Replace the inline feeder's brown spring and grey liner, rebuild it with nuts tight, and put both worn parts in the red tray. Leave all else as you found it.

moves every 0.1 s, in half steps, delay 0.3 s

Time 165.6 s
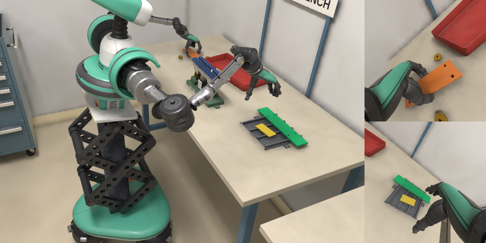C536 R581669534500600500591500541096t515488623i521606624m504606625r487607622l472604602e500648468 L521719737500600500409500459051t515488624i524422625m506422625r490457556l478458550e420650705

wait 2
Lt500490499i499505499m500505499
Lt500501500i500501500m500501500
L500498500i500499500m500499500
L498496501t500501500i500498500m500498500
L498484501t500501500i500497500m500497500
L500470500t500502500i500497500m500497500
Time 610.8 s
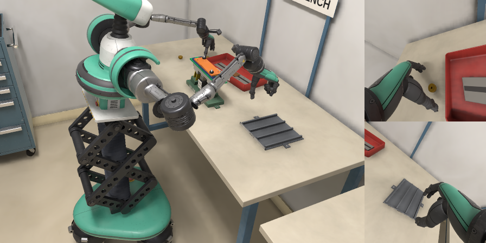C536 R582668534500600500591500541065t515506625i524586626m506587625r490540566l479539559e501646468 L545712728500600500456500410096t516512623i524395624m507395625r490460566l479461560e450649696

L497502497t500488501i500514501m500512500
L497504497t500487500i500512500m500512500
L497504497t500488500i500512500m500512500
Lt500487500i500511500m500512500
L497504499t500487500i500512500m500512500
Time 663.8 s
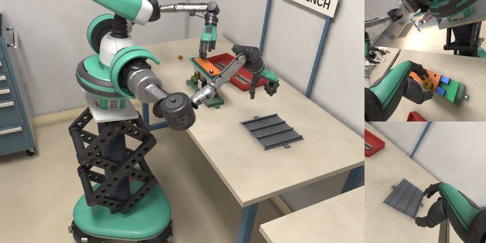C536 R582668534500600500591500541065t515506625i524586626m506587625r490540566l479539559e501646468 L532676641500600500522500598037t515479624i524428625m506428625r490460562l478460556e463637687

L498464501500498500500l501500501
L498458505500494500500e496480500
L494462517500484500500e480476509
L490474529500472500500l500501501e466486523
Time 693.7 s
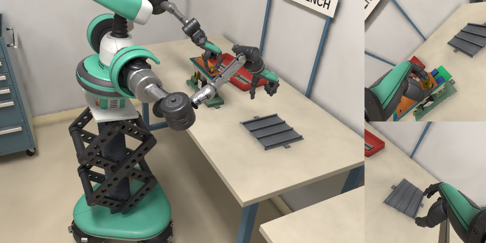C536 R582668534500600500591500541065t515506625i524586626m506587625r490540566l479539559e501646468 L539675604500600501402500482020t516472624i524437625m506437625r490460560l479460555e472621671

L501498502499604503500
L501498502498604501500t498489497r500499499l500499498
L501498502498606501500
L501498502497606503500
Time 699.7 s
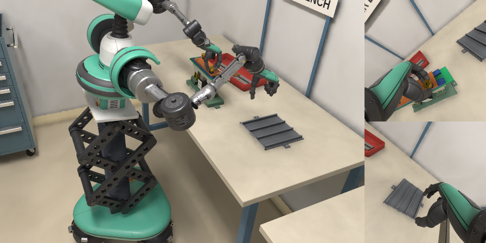C536 R582668534500600500591500541065t515506625i524586626m506587625r490540566l479539559e501646468 L539675604500600501407500464020t516473624i523437625m506438625r490460559l479461554e474619666

L498500501500604500500t498490497r500499499l500499499
L499500503499604503500
L501500502499606503500
L501498502499606503500r499499499l500499499
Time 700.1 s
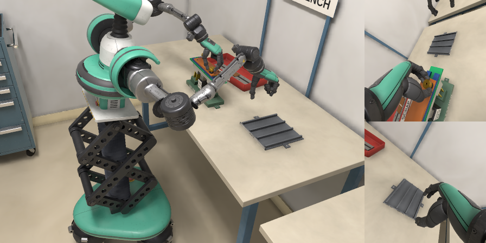C536 R582668534500600500591500541065t515506625i524586626m506587625r490540566l479539559e501646468 L539675604501600501407500537020t516472624i524437625m506438625r490459557l479460552e467628680

L501498502499606503500
L499498503499606503500e549534448
L499500503499606503500
L499500503500606504500e555500418
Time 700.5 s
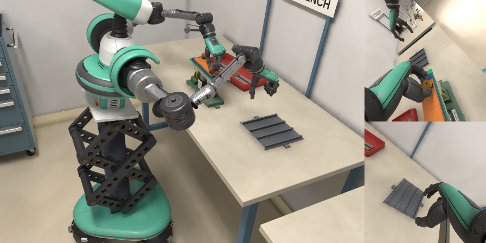C536 R582668534500600500591500541065t515506625i524586626m506587625r490540566l479539559e501646468 L539676604501600501457500590020t515472624i523437625m506438625r490458556l478458551e468639682

L498498501500602504500
L500498500501584502500
L500498500501560502500
L498498501501532502500
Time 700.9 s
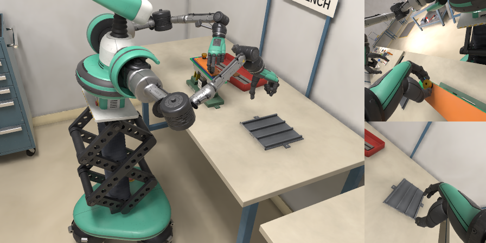C536 R582668534500600500591500541065t515506625i524586626m506587625r490540566l479539559e501646468 L539676604501600500529500596020t515472624i523437625m506437625r490458556l478458551e479644669

hold
Lt498492499i500505499r500499500
Lt498492498
Lt499493499i499504499m500505498
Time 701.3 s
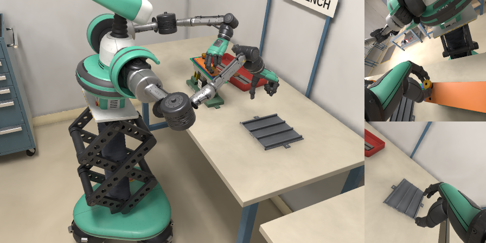C536 R582668534500600500591500541065t515506625i524586626m506587625r490540566l479539559e501646468 L539676604500600499562501579020t514473624i523437625m506438625r490458556l478458551e485643656

L501498502502492499500t500498499i499501499m500502499e496492508
L501496502502480499500t501500500i500499500m500499500r500501500e489492523
L501496502502446499500t501501500i500498500m500499500
L500498500500412500500t501502500i500498500m500499500
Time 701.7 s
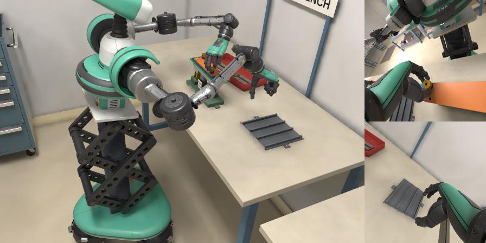C536 R582668534500600500591500541065t515506625i524586626m506587625r490540566l479539559e501646468 L539676604500600500561500579021t514473624i524437625m506438625r490457556l478458551e485643656

L499498503498394501500t501503500i500498500m500498500e446500597
L497500503498390501500t500503500i500497500m500496500
L498500501497390499500t500501500i500497500e441472573
L499500498499390498500m500498499
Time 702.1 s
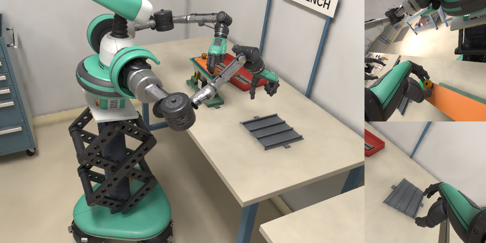C536 R582668534500600500591500541065t515506625i524586626m506587625r490540566l479539559e501646468 L540675604500600501521499598025t514475624i524434625m506435626r490458556l478458551e481643666

L499500498499392498500l500500501
L497500499499394498500i500498500m500497500r500501502l500501501e467434514
L497498499497396499500m500498500r500501506l501502505
L500498500497396499500t500501500r500501505l501502506e494430477
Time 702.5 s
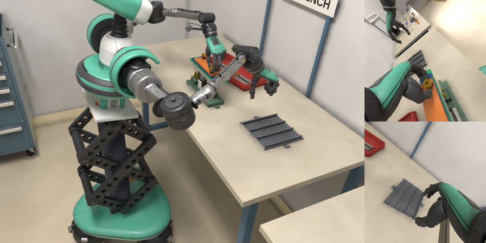C536 R582668534500600500591500541065t515506625i524586626m506587625r490540566l479539559e501646468 L540675604499600501447499585030t515476624i524431625m506431625r490458556l478458551e469637681

L500500500500394500500l500501504
L502498499500392500500r500500502l500500503
L501498497500390500500r500500502e534450424
L500498500502390499500r500500502
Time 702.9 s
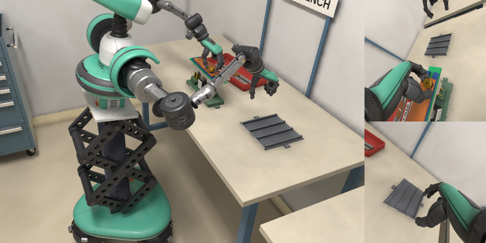C536 R582668534500600500591500541065t515506625i524586626m506587625r490540566l479539559e501646468 L539675604500600500404500527032t515477624i524430625m506429625r490459561l478460556e465624681

L498500501502390499500r500500502l501500501
L499500498500390500500r500500502e542490406
L499500498500390500500r500500502
L499498496501390502500l500501501e552548421
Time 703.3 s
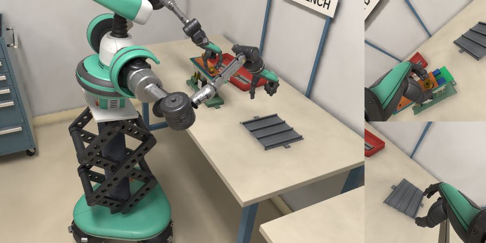C536 R582668534500600500591500541065t515506625i524586626m506587625r490540566l479539559e501646468 L539675604500600499412500452033t514477624i524429625m506429625r490459563l478460558e471614667

L497500497501390502500
L497504499499392503500e532536424
L497502499499410503500e512502428
L497498499500434500500e499484441
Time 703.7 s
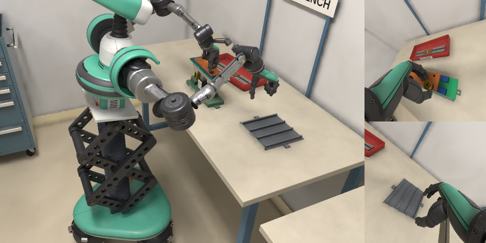C536 R582668534500600500591500541065t515506625i524586626m506587625r490540566l479539559e501646468 L540675604501600500471500404033t514477624i524429625m506429625r490460565l479461559e480616649

L497498499500464500500
L499498498500486500500
hold
hold
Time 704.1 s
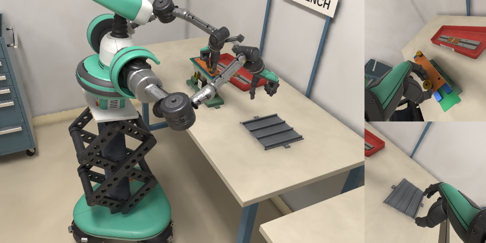C536 R582668534500600500591500541065t515506625i524586626m506587625r490540566l479539559e501646468 L540675604501600500528500404033t514477624i524429625m506429625r490459566l478461559e484619635

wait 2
L498500501t501496500i500504500m500504500
Li500505500
L498502501500502500500m500504500
L500502500501504502500t500500501i500505500m500504500
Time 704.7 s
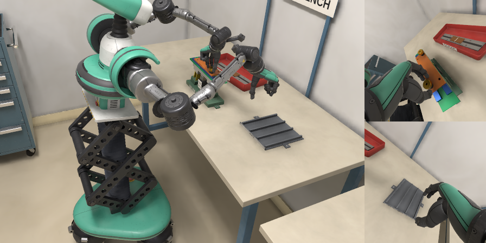C536 R582668534500600500591500541065t515506625i524586626m506587625r490540566l479539559e501646468 L540675604501600500531500405033t514477624i524429625m506429625r490459566l478461559e484619634

L500500500501508502500t500502500i500505500m500504500
L500500500500514500500i500505500m500504500
L498498501498524501500i499500500m500505500e498498522
L498500501498538501500i500499500m500502500e500504534
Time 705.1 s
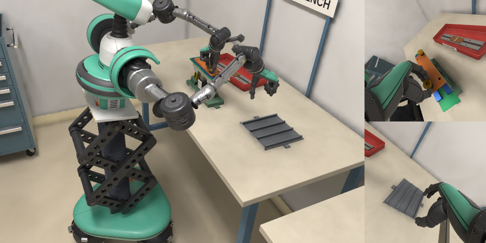C536 R582668534500600500591500541065t515506625i524586626m506587625r490540566l479539559e501646468 L539675604500600500530500404025t515475624i524435625m506434625r490459566l478461559e484619634

L500500500500564500500t500494499i499503499m500501499e499514556
L502500499500588500500t501489498i499507498m500502498r500500498l501499498
L502500499500602500500t501486497i499508498m500504498r500500497
L500498500499604498500t501489498m500505498l501500497e467476578
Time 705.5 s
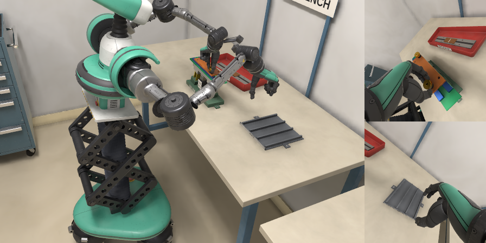C536 R582668534500600500591500541065t515506625i524586626m506587625r490540566l479539559e501646468 L539675604499600500513500401024t515476624i524436626m506438626r490459566l478461559e483619638

L498498501500604500500t501489498i499508498r500500497l500500498
L498498501500604500500r500500497l500500498
L500498500500604500500l500500498
L500498500500604500500t500489497r500500497l501499498
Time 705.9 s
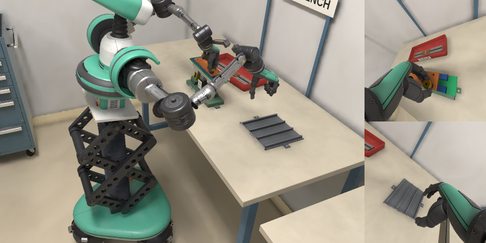C536 R582668534500600500591500541065t515506625i524586626m506587625r490540566l479539559e501646468 L539676604500600500448500415020t515473624i524437626m506438625r490459563l479460557e479618653

L497500499501604502500
L497500499499604503500r500499497l500499498
L497500499498606501500e469546556
L498500501498606501500
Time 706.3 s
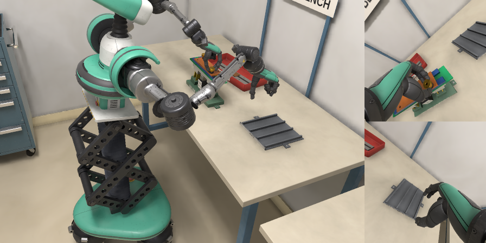C536 R582668534500600500591500541065t515506625i524586626m506587625r490540566l479539559e501646468 L540676604500600501404500473020t516473624i524437626m506438625r490460560l479460554e472621671

L498498501498604501500r500499498l500499498
L498498501499604503500
L498498501499604503500
L498500501499606503500i499509497r499499499
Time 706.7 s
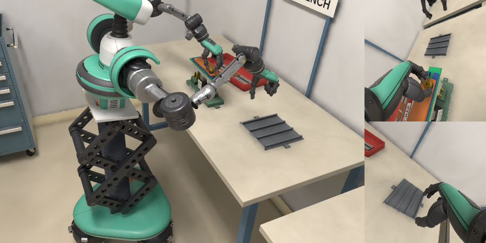C536 R582668534500600500591500541065t515506625i524586626m506587625r490540566l479539559e501646468 L539676604500600501411500546020t516472624i524437626m506438625r490459557l479459552e466630682

L498498501499606503500e549534448
L498498501499606503500
L498498501499606503500e555498418
L498498501501604502500
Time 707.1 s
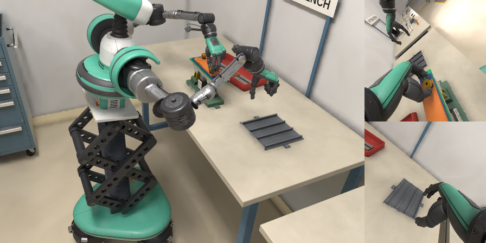C536 R582668534500600500591500541065t515506625i524586626m506587625r490540566l479539559e501646468 L540676604501600501465499594020t516472624i524437626m506438625r490458556l478458551e471642680

L498498501500584500500
L498498501500560500500t500492498r500499500
L499498503500532500500t500494499i498507498m500504499
hold
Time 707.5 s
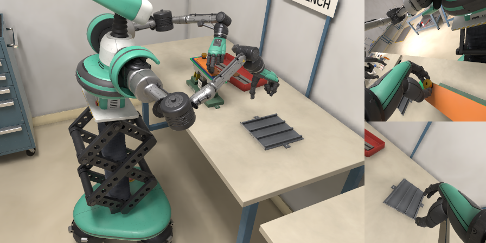C536 R582668534500600500591500541065t515506625i524586626m506587625r490540566l479539559e501646468 L539676604500600500537500593020t515472624i525437626m506438625r490458555l478458551e481643664

Lt500492498i498508498
L499498503t501490498m500505498
L499498503502498499500t501492498i499506498m500504498
L499498503502492499500t500498499i500502499m500501499
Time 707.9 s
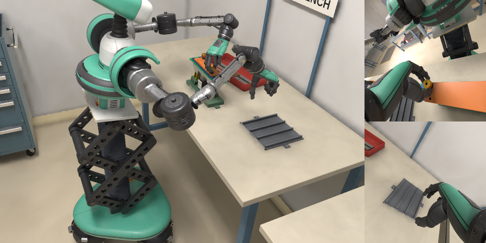C536 R582668534500600500591500541065t515506625i524586626m506587625r490540566l479539559e501646468 L539676604500600499562501579021t515473624i524437626m506438625r490457556l478458551e485643656

L499496503502478499500t500501500i500499500m500499500e490494525
L499496503502444499500t500502500i500499500m500499500
L499498503502412499500t501502500i500498500m500498500
L499500503500392500500t500503500i500498500m500498500e444498597
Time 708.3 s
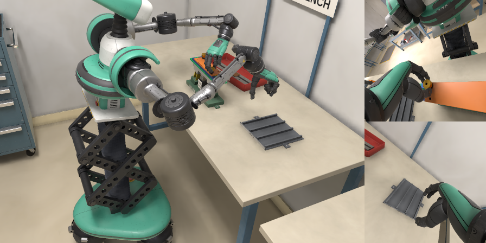C536 R582668534500600500591500541065t515506625i524586626m506587625r490540566l479539559e501646468 L539676604500600500561500580021t515473624i524437626m506437625r490457556l478458551e485643656

L500500500498388501500t500505500i500494499m500494499r500501501l500501501
L500498500497388499500t500502500i499493499m500494499r500501502e441470573
L499498498497390499500r500502506l501502505
L497500497497392499500i500499500m500499500r500501504l501501504
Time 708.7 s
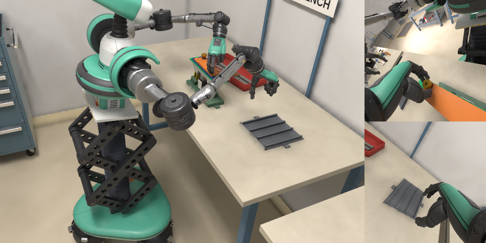C536 R582668534500600500591500541065t515506625i524586626m506587625r490540566l479539559e501646468 L539676604500600502512498599027t515475624i524434626m506434626r490457556l478458551e478643671

L497500497497394499500r500503504l501501506e464434518
L497498499499396498500r500501505
L500498500499396498500l500501503
L500500500499394498500r500499503
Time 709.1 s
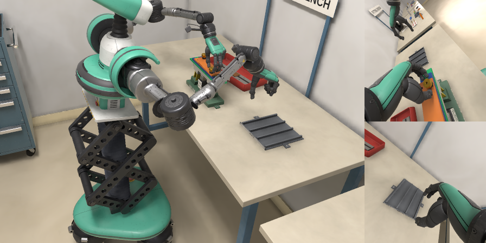C536 R582668534500600500591500541065t515506625i524586626m506587625r490540566l479539559e501646468 L539676604498600501439498579035t515478624i523427625m506428625r490459560l478460555e467635682

L500500500499390498500l500500501e524446442
L500500500500390500500
L502498499500390500500e539456409
L499498498500390500500
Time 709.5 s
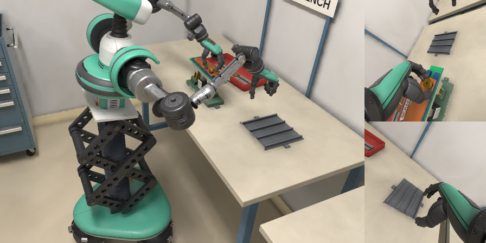C536 R582668534500600500591500541065t515506625i524586626m506587625r490540566l479539559e501646468 L539675604499600500402499518034t515478624i524429625m506429625r490460565l478461559e466622678

L497498499502390499500
L497500499501390502500
L499500496501390502500e549540418
L499500496501390502500e548562429
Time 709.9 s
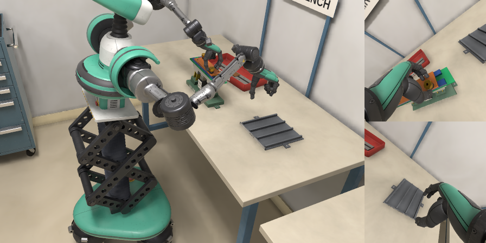C536 R582668534500600500591500541065t515506625i524586626m506587625r490540566l479539559e501646468 L540675604500600498418499443034t515478624i524429625m506429625r490460566l478461559e473613662

L497504497499392503500e534538424
L497502499499410503500e512500428
L497500499500434500500e500486442
L497498499500464500500
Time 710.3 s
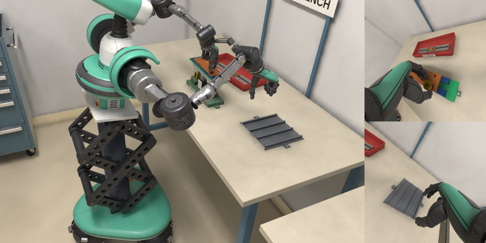C536 R582668534500600500591500541065t515506625i524586626m506587625r490540566l479539559e501646468 L540675604501600499481500402034t515478624i524429625m506429625r490460566l478461559e482620646

hold
hold
L500500500500500500500
hold
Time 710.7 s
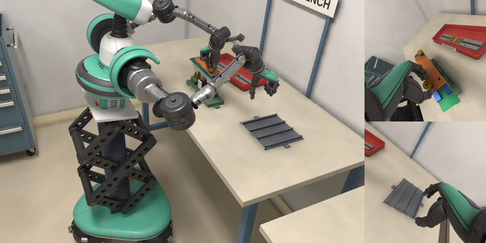C536 R582668534500600500591500541065t515506625i524586626m506587625r490540566l479539559e501646468 L539675604501600500531499405034t515478624i524429625m506429625r490460566l478461559e484619634

Li500501500
Lt500496500i500504500m500504500
L498500501501502502500
L500500500i500504500m500504500
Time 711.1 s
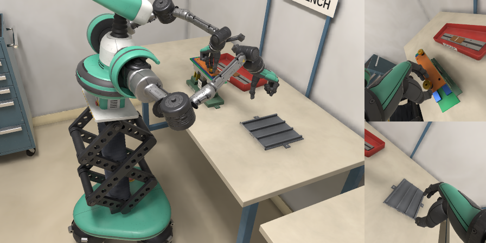C536 R582668534500600500591500541065t515506625i524586626m506587625r490540566l479539559e501646468 L539675604501600500532499405034t515478624i524429625m506429625r490460566l478461559e484620634

L499500498501504502500t500497500i500504500m500504500
L499500498500508500500t500502500i500504500m500504500
L498500501500512500500i500504500m500504500
L499498503500522500500i500499500m501504500
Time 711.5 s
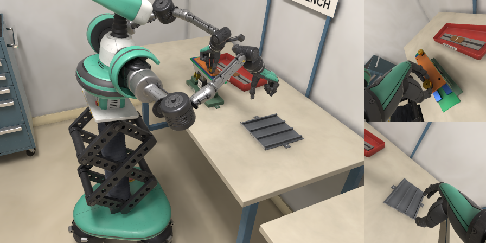C536 R582668534500600500591500541065t515506625i524586626m506587625r490540566l479539559e501646468 L539675604500600500531500405027t515475624i524433625m506433625r490460566l478461559e484620634

L500498500500534500500i500499500m501504500e499502526
L500500500500558500500t500499500i500501500m500499500e499510549
L500500500500584500500t501494499i500504499m500502499l501500499e494510570
L502498499500600500500t501489498i499506499m500504498r500500497l501500497
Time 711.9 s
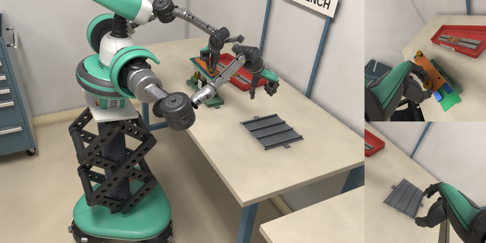C536 R582668534500600500591500541065t515506625i524586626m506587625r490540566l479539559e501646468 L539676604500600500522500402025t515476624i524436625m506437625r490460566l478461559e483619635

L500498500500604500500t501488498i499506499m500506498e469478578
L500500500500604500500i499506499r500500497
L500500500500604500500t500489497i499507498m499506498r500500497l501500498
L500500500498604501500l501500498
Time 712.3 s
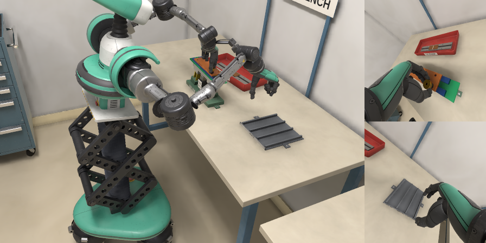C536 R582668534500600500591500541065t515506625i524586626m506587625r490540566l479539559e501646468 L539676604499600500468500405021t515474624i524437625m506437625r490460565l479461558e482620648

L498500501498604501500r500500497l500500498
L498500501500604500500r500500497l500500498
L497500499500604500500e462538570
L497500499501604502500r500499497l500499498
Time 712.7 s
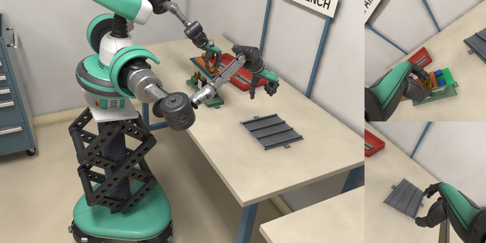C536 R582668534500600500591500541065t515506625i524586626m506587625r490540566l479539559e501646468 L540676604500600500412500452020t515473624i524437625m506438625r490460561l479461555e474619665

L497500499499604503500
L497500499499606503500
L498500501498606501500r499499499l500499499
L498500501498606501500
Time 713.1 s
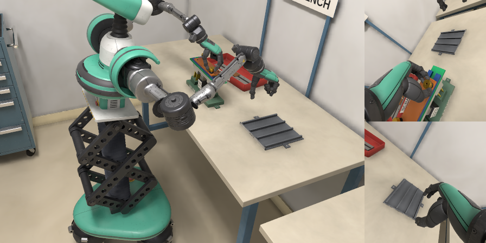C536 R582668534500600500591500541065t515506625i524586626m506587625r490540566l479539559e501646468 L539676604500600501403500524020t515472624i524437625m506438625r490460558l479460553e467627680

L498500501499606503500e538546469
L498500501499606503500t499490498r500498499l500499499
L498500501499606503500
L498500501501606502500e558504419
